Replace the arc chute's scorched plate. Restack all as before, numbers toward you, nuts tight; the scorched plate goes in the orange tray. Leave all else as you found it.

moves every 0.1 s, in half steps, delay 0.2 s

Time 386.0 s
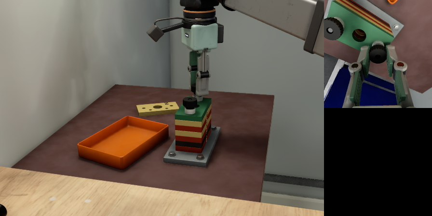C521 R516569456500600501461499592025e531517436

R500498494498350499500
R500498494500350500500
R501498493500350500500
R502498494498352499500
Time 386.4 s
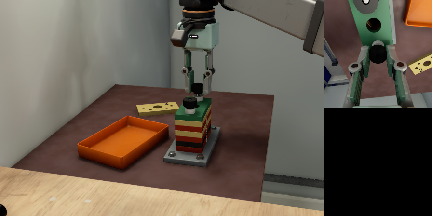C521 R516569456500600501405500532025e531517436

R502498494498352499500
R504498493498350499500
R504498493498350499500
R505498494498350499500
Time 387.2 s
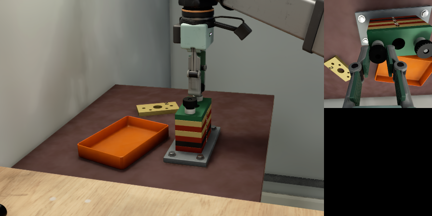C521 R515569456499600500478500403025e531517436

R505498497498352499500
R504498498500350500500
R506498500501350498500
R506498500501350498500
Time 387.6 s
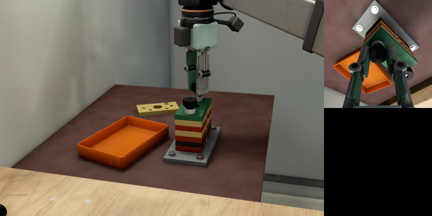C521 R515568455500600500557500418025e530517436

R504498501501352498500
R503500500500354500500
R503500500500366500500
R502500501500386500500
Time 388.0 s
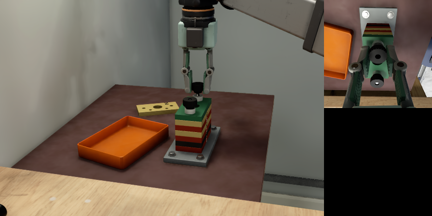C521 R516568455500600500599500487025e530517435

R502500501500424500500
hold
R500500500500484500500
hold
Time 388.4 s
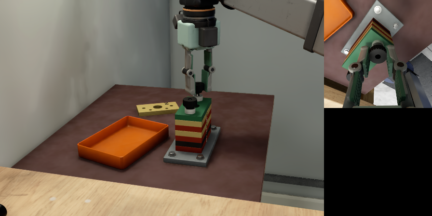C521 R516568455500600500590500544025e531517436

hold
hold
R500480500
R500460500500502500500
R504442501500508500500
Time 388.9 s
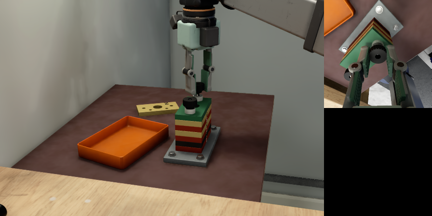C521 R516568455500600500588500548025e531517436

R512438505500520500500
R527452512500548500500
R544474519500576500500
R558496525500602500500
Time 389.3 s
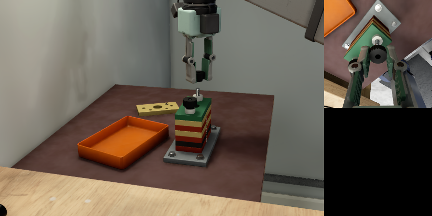C521 R516561455500600500590500545025e531510436

R566512527500618500500
R566524527500626500500
R562536526500630500500
R552548522500632500500
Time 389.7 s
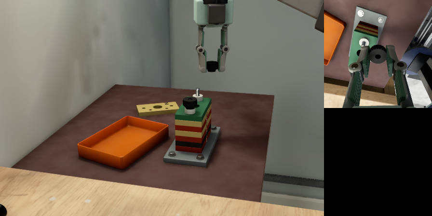C521 R525558459500600500600500496025e538508439

R543560520500632500500
R536570517500632500500
R532574514500634500500
R529576512500634500500
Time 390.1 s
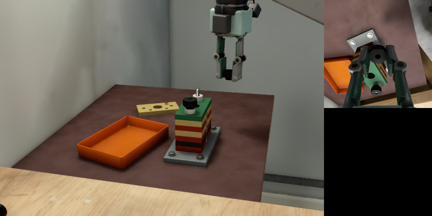C521 R534565463499600500572500431025e547514442

R528578510500632500500
R525580511500628500500
R524580509500620500500
R519576508500598500500
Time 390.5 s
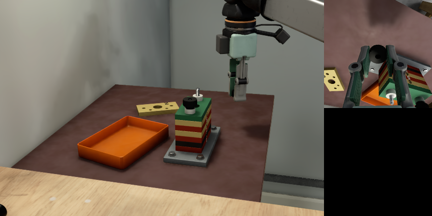C521 R539577465500600500506500400025e551525443

R513566506500572500500
R507546504500542500500
hold
hold
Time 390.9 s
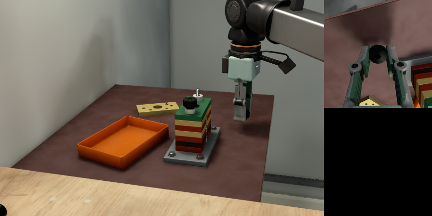C521 R542590466500600500449500414025e554536444

hold
hold
R500508500
R500516500
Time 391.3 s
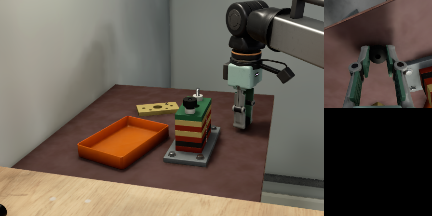C521 R542593467500600500442500419025e554538444

R500520500
R500516500
hold
R500506500500500500516
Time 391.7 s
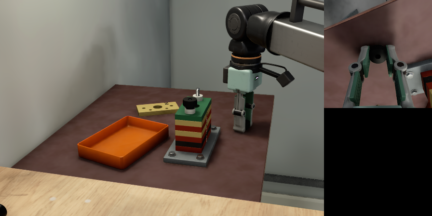C521 R542595467500600500442500418025e554540444

hold
hold
hold
hold
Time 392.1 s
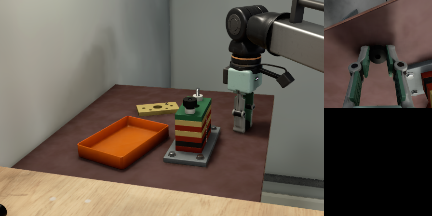C521 R542596467500600500442500418030e554541444

hold
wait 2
R498476499500506500500
R497448497500514500500
R494418495500538500500
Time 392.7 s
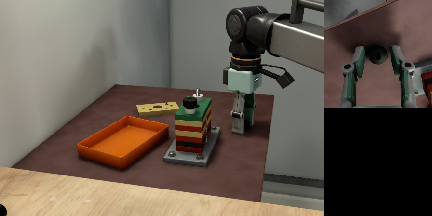C521 R543596467500600500442500418041e554541444

R492404491500566500504
R486402488500598500500
R483408483500620500500
R477412478500634500500
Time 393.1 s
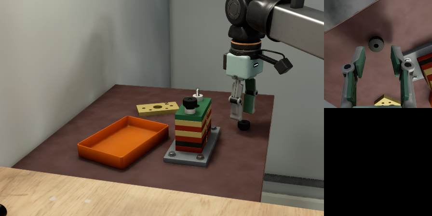C521 R542585466500600500429500430041e554532444

R472418474500640500500
R468424470500642500500
R461434465499642502500
R452452457499642502500
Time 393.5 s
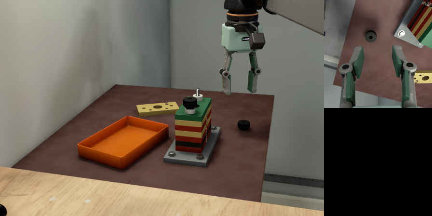C521 R538570463500600500400500492045e551519441

R446468449499642502500
R440484444500644500500
R435492440500644500500
R434496439500644500500
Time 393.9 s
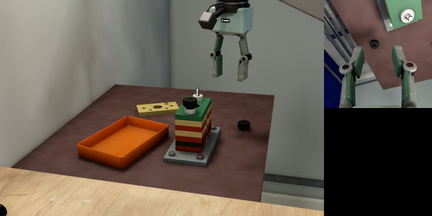C521 R531561456500600500425500566045e545511436

R434500439500642500500
R435504440500638500500
R438510443500630500500
R449528455499608502500
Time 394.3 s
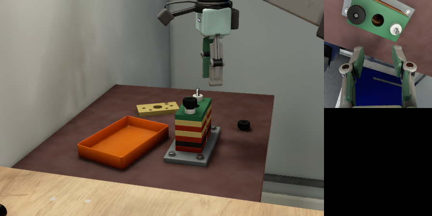C521 R521560447500600500495500600045e535510427

R463544466499580502500
R479552482499548502500
R489546491500524500468
R495530496
